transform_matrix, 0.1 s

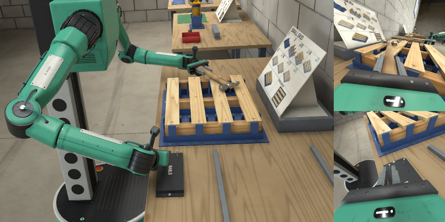R 352 -458 44, 22 86 -46, 97 -25 0, 14. L 562 207 98, 42 -91 4, -90 -42 -8, 32. Base. Camera 449 -1526 749, -5 89 -45, 100 3 -6
right matrix: 0.117 0.969 0.218 0.352 0.448 -0.247 0.859 -0.458 0.887 -0.003 -0.463 0.044; gripper: 0.014
left matrix: -0.088 -0.905 0.416 0.562 -0.002 -0.418 -0.909 0.207 0.996 -0.080 0.035 0.098; gripper: 0.032
base: 0.000 0.000 0.000

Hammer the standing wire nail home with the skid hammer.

right matrix: 0.116 0.969 0.218 0.352 0.448 -0.247 0.859 -0.458 0.886 -0.003 -0.463 0.044
left matrix: -0.247 -0.874 0.419 0.559 -0.074 -0.414 -0.907 0.206 0.966 -0.255 0.038 0.106; gripper: 0.000
